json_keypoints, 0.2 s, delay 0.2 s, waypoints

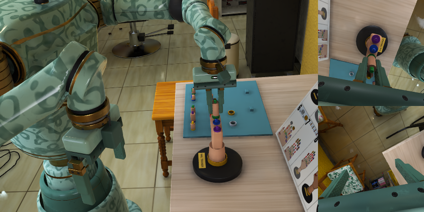R 440 -363 1044, 0 0 -100, 0 100 0, 110. L 551 42 947, 3 -3 -100, -95 -30 -1, 17. Base. Camera 741 -744 1463, -36 77 -52, 93 36 -11
{"right": {"points": [440.2, -362.9, 1164.0, 440.1, -428.0, 1044.0, 440.0, -298.0, 1044.0]}, "left": {"points": [547.8, 46.3, 1066.4, 533.3, 36.7, 946.3, 568.5, 47.7, 946.8]}, "base": [0.0, 0.0, 0.000]}

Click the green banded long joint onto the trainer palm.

{"right": {"points": [439.4, -362.6, 1164.6, 439.4, -427.7, 1044.6, 439.3, -297.7, 1044.5]}, "left": {"points": [547.5, 46.8, 1065.8, 526.7, 35.6, 945.5, 574.2, 50.5, 946.3]}, "base": [-0.1, 0.1, 0.001]}
